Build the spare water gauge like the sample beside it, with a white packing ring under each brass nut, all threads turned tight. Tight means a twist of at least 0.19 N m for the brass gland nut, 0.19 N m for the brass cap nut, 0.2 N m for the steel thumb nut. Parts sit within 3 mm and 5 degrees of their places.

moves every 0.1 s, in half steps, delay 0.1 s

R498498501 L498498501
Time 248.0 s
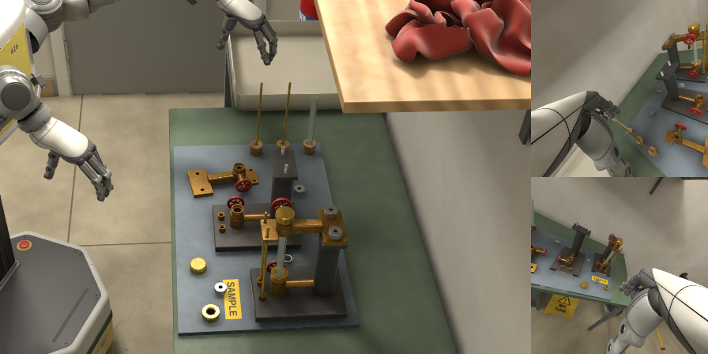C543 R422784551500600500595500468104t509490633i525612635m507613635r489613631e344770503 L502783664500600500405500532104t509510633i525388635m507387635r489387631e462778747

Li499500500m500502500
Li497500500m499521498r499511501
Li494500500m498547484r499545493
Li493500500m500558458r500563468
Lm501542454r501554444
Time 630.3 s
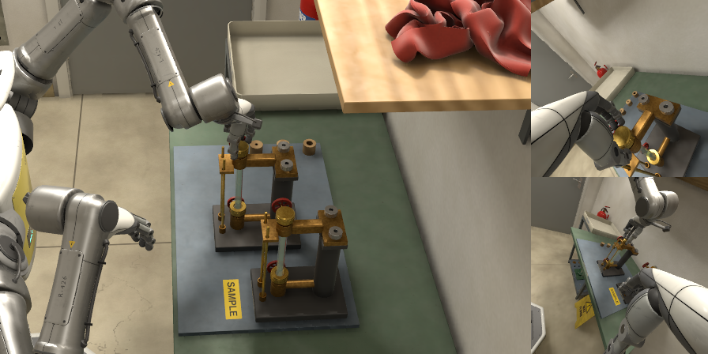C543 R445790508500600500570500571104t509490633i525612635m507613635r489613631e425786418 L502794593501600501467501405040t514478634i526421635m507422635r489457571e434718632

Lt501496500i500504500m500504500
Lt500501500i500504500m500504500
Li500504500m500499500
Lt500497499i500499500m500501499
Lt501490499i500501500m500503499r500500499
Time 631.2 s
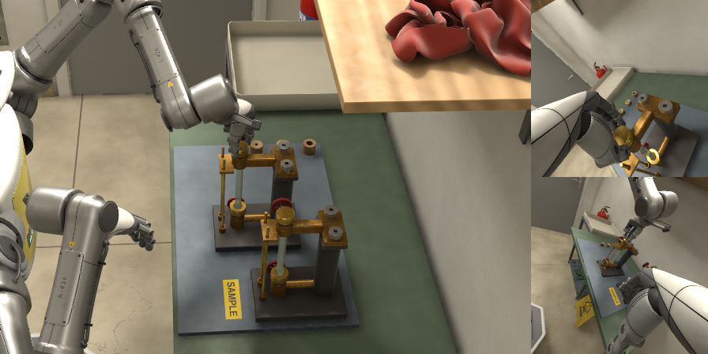C543 R445790508500600500570500571104t509490633i525612635m507613635r489613631e425786418 L502794593500600501464501407031t515473634i525426635m507426635r489457568e434718632

L498498504500578500500t501489498i500505499m500506498r500500497
L498498504498594501500t501488497r500500497e481512596
L498498504498602501500t501486497m500507498r500499497
L498498504499602498500t501486497i499505499m500506498r500499497
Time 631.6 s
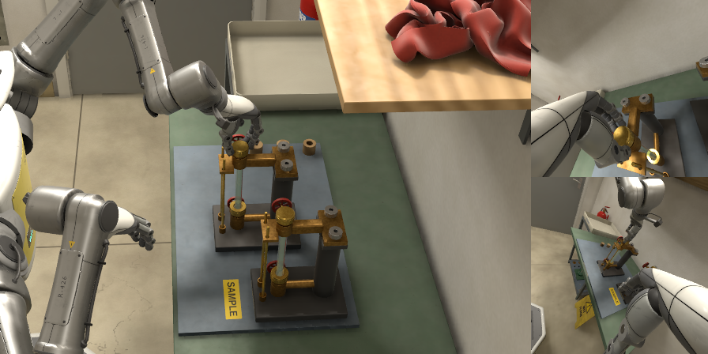C543 R445790508500600500570500571104t509490633i525612635m507613635r489613631e425786418 L502794593500600501417500444031t515474634i526427635m507427635r489457565e431719647

L498498504499602498500t501486497r500499497e484546604
L497498502498602501500t501486497r500499498
L497498502498602501500t501487497
L498498504498602501500t501487497m500507498r500498499e497550564
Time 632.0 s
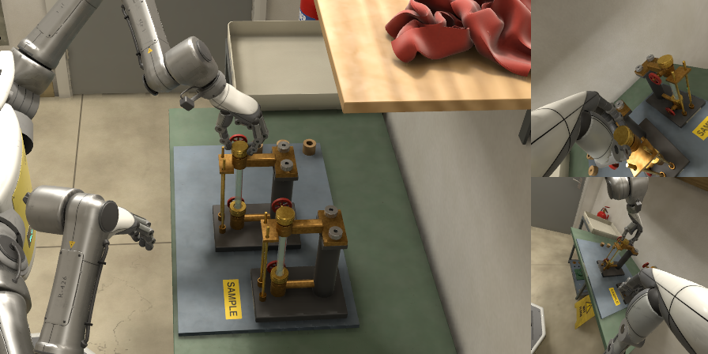C543 R445790508500600500570500571104t509490633i525612635m507613635r489613631e425786418 L502794593500600501401500517031t515473634i526426635m507426635r489455561e427728669

L498498504498602501500t501487497
L498498501498602501500t500488497
L499498503498602501500t500488498
L499498503498602501500t500488498
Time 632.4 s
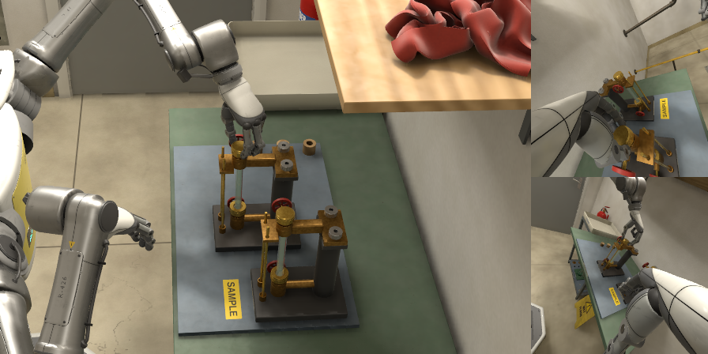C543 R445790508500600500570500571104t509490633i525612635m507613635r489613631e425786418 L502794593501600502441499580031t515473634i526426635m507426635r489453560e429740680

L497498502498602501500t500488498e568570477
L497498502499604503500t500488497
L497498502501604502500t500488497i499507498e576552436
L497498502501600502500t500488497
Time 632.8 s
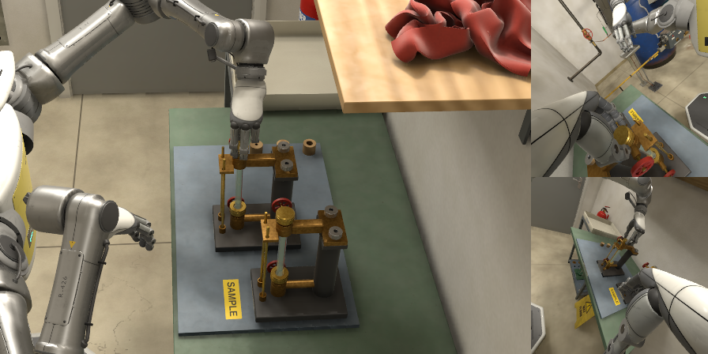C543 R445790508500600500570500571104t509490633i525612635m507613635r489613631e425786418 L502794593501600501513499599031t515473634i526426635m507426635r489453560e442754677

L496498500501588502500t500488497
L497498502501570502500t500488497e545518430
L495496503501540502500t500488497
L495496503501514502500t500488497
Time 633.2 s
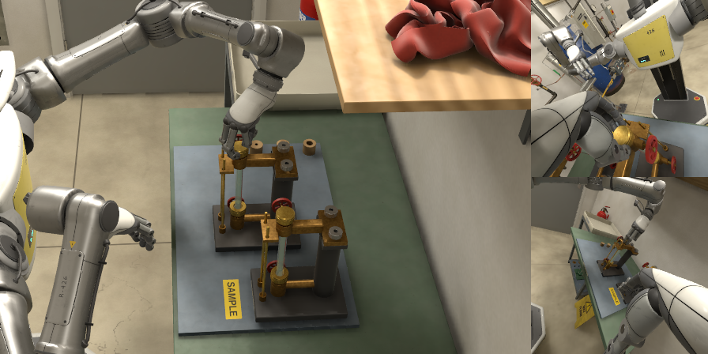C543 R445790508500600500570500571104t509490633i525612635m507613635r489613631e425786418 L502794593501600500566499575031t515473634i526426635m507426635r489453560e454761663

Lt500488497i499506499
Lt500488497
Lt500491498i499504499m500506498
Lt500497499i500501499m500502499
Lt500501500i500499500m500499500
hold
L497496502i500499500m500499500
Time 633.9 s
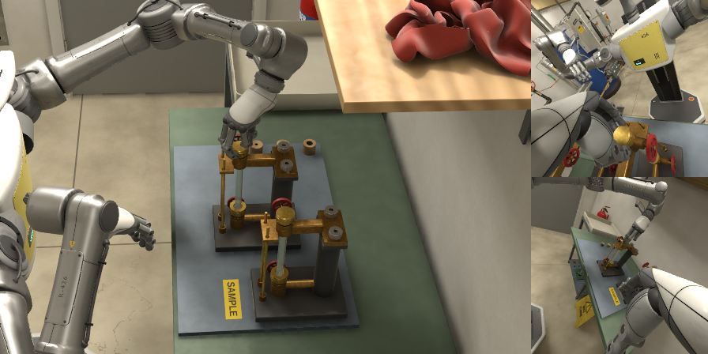C543 R445790508500600500570500571104t509490633i525612635m507613635r489613631e425786418 L502794593501600500568499573033t514474634i526425635m507425635r489453560e455761661

Lt500501500i500499500m500499500
Lt500503500i500497500m500497500
Lt499505500i500495500m500495500r500501503
Lt499504500i500496500r500501506
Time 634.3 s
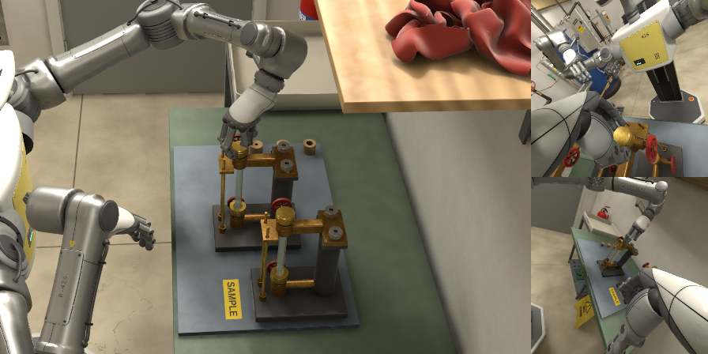C543 R445790508500600500570500571104t509490633i525612635m507613635r489613631e425786418 L502794593501600500568499574038t514477634i526423635m507422636r489453560e455761661

Lt500502500m500498500r500501506
Lr500501506
Lr500502505
L497498502500496500500r500502504
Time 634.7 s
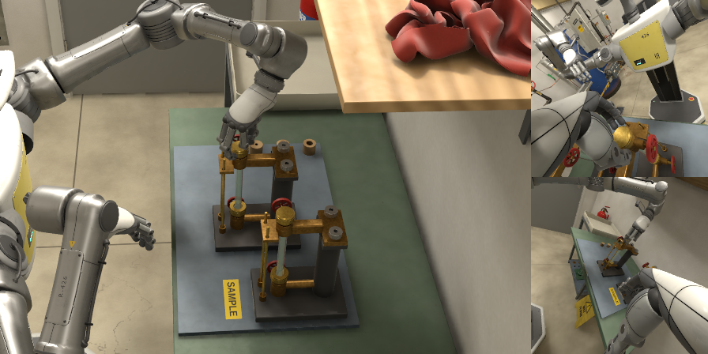C543 R445790508500600500570500571104t509490633i525612635m507613635r489613631e425786418 L502794593501600500568499574044t514479634i526420635m507419636r489455568e455761661

L497498502500474500500
L498500504499446498500
L496500505499422498500e454478565
L496498505497406499500
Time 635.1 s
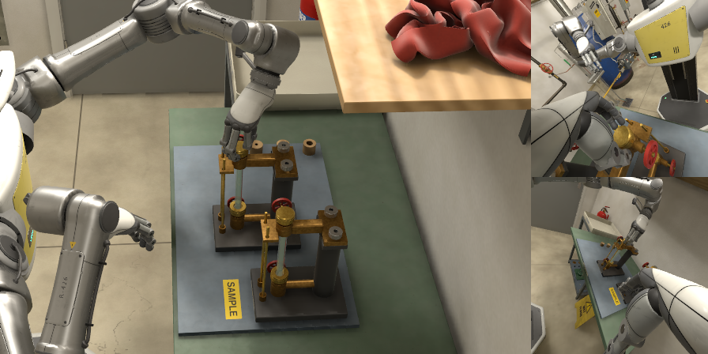C543 R445790508500600500570500571104t509490633i525612635m507613635r489613631e425786418 L502794593501600501545499589044t514480634i526420635m507419636r489457571e452760666

L497498502497402499500e434456561
L497498502499400498500
L498498501499400498500
L496498500496400498500e436430513
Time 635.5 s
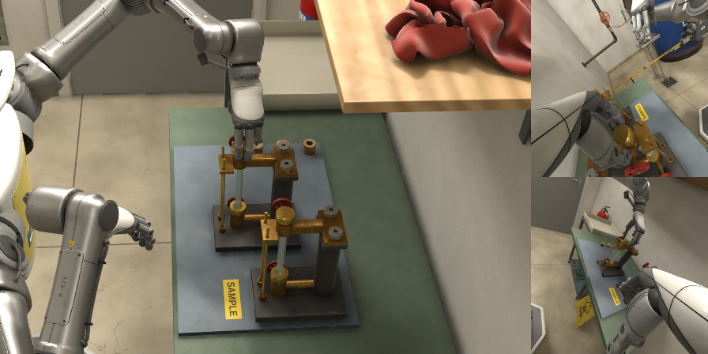C543 R445790508500600500570500571104t509490633i525612635m507613635r489613631e425786418 L502794593500600502473498596044t514480634i526420635m507419636r489457571e438750679

L496498500496400498500
L496498500498400497500
L496498500501400497500
L496498500499400498500
